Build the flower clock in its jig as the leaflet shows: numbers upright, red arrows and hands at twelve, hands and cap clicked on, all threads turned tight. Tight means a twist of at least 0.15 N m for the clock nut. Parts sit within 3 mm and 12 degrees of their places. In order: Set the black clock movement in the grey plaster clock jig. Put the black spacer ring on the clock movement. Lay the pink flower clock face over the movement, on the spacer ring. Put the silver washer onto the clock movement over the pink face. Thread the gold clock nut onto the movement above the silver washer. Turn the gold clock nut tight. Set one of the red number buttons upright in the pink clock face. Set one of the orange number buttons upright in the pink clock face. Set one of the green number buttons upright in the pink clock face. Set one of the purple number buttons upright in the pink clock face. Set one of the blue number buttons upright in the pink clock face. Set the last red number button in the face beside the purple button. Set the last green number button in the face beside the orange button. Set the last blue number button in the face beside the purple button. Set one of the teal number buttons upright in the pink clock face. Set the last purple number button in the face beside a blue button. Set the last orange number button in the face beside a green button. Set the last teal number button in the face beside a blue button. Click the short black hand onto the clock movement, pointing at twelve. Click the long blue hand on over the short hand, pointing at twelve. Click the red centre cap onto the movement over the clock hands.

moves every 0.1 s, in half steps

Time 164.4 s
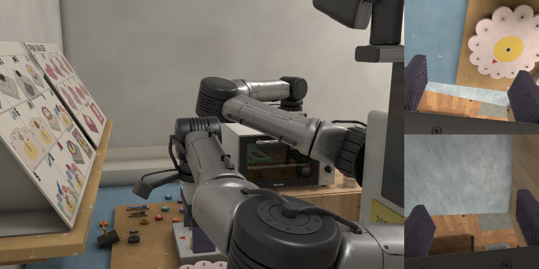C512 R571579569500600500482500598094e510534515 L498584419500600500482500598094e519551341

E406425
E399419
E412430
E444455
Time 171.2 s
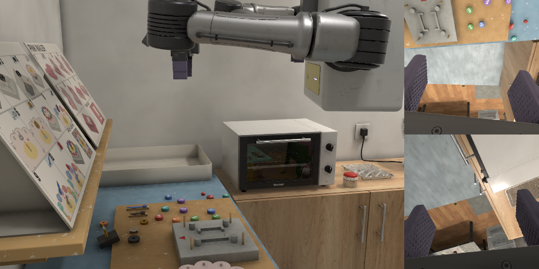C512 R598516673500600500511500599094e523472633 L486522550500600500511500599094e485488464

B518435472
B518438473
B518443475
B518447477
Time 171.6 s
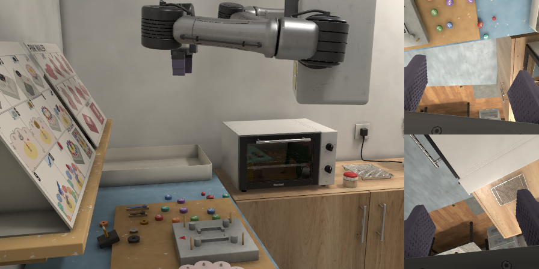C512 R606516699500600500519500598094e529472667 L484522586500600500519500598094e477488501

B518452479
B517457481
B515462483
B514468485
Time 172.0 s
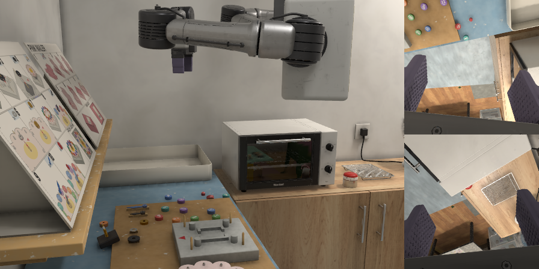C512 R611516717500600500524500597094e533472691 L484522611500600500524500597094e471488528

B512475488
B508481491
B505487494
B504493497
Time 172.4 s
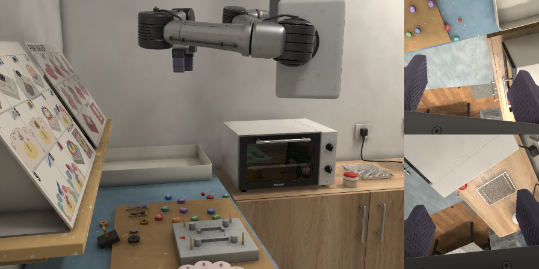C512 R614516725500600500527500596094e535472702 L483522622500600500526500596094e468488541

hold
hold
hold
hold
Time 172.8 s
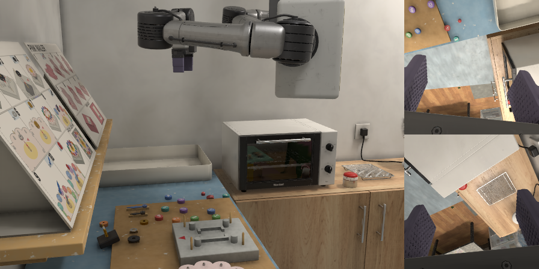C512 R613516725500600500527500596094e534472702 L483522621500600500526500596094e468488542

hold
hold
hold
E506502
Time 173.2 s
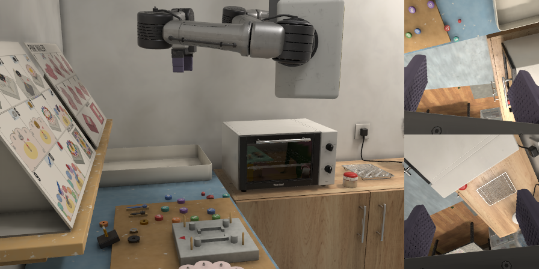C512 R613516725500600500527500596094e534472702 L483522621500600500526500596094e468488542

E524508
E552518
E584529
E613539
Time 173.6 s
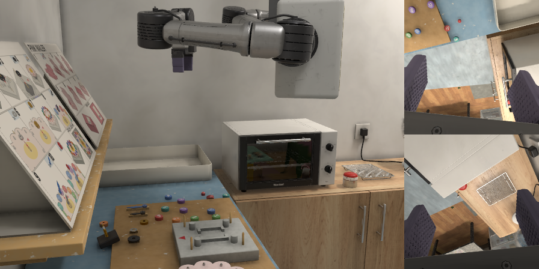C512 R613516725500600500527500596094e534472702 L483522622500600500526500596094e468488542

E636547
E652553
E659555
E657554
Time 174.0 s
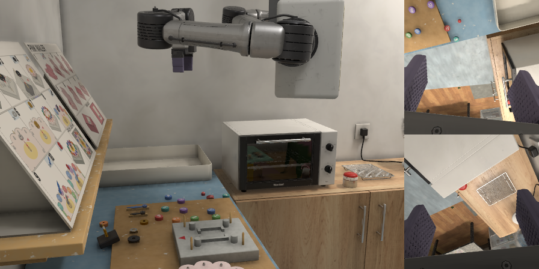C512 R613516725500600500527500596094e534472702 L483522622500600500526500596094e468488542

E646550
E627544
E600535
E568523
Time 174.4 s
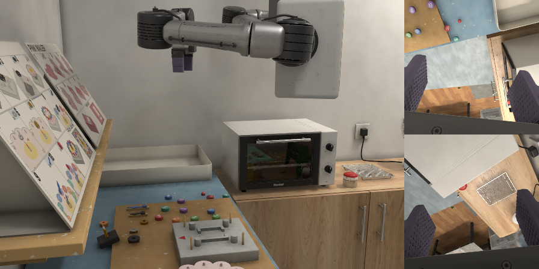C512 R613516725500600500527500596094e534472702 L483522622500600500526500596094e468488542

hold
hold
hold
hold
hold
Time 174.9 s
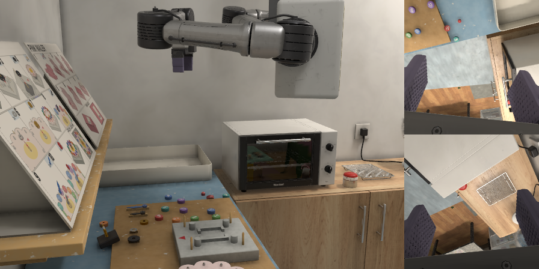C512 R613516725500600500527500596094e534472702 L483522622500600500526500596094e468488542

hold
hold
L495516480500496500476
L490536459500492500500
L484552439500490500500
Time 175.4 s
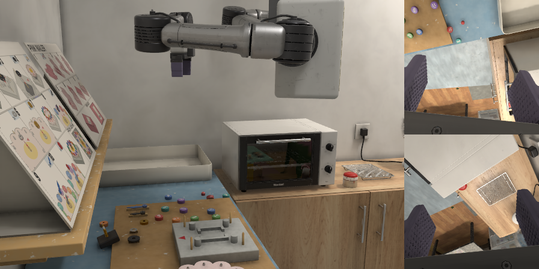C512 R613516725500600500527500596094e534472702 L482526617500600500524500597094e467491538

L482562429500488500500
L480568423500486500500
L477570421500486500500
L479568421500486500500
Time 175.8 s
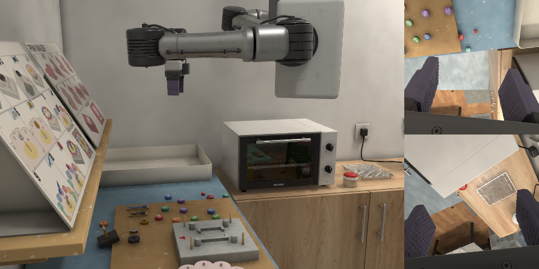C512 R613516725500600500527500596094e535472702 L477542599500600500513500599070e464500520

L479568421498486500500
L480568423498486498500e507530421
L479568421500486498500
L479568421500486500500
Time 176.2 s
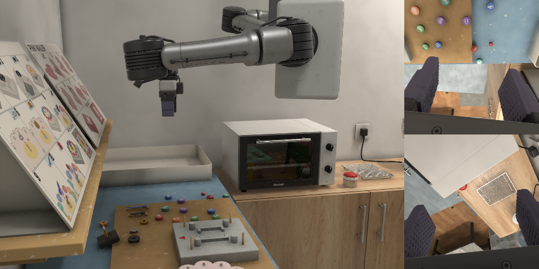C512 R613516725500600500527500596094e535472702 L472557581500600500502500600070e466507502

L479568421500486500500
L480568423500486500500
L478568423500486500500
L477568421500484500500
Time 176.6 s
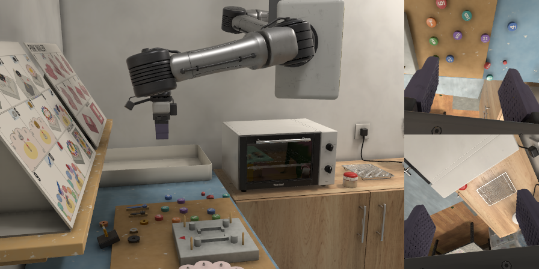C512 R613516725500600500527500596094e535472702 L468572564500600500491500600070e472515485

L479568421498484500500e532518434
L479568421498486500500e533514440
L480568423500486502500e535516444
L479568421500486502500
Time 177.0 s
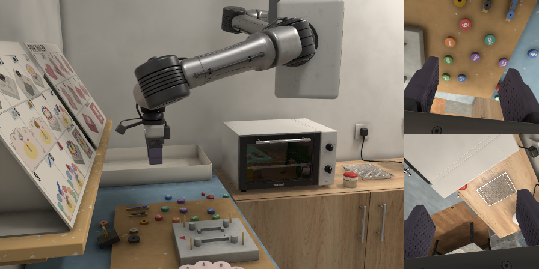C512 R613516725500600500527500596094e535472702 L463587547500600500480500598070e479519472

L479566421500486500500
L477568421500486500500
L480568423500486500500
L480568423500486500500
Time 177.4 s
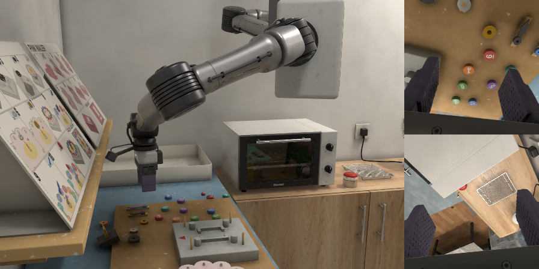C512 R613516725500600500527500596094e535472702 L459602530500600500469500595070e487523462

L480564425500486500500
L485550441500490500500e517504483
L489536457500492500500
L493518478
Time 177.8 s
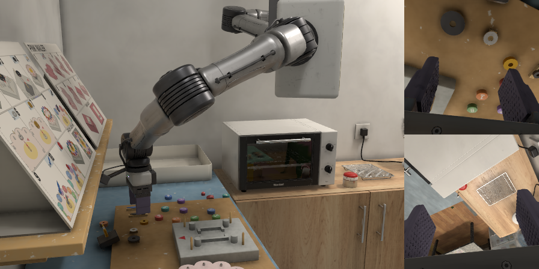C512 R613516725500600500527500596094e534471702 L455612518501600500462500593070e491524458

hold
hold
hold
Le504508498
L500500502e514522495
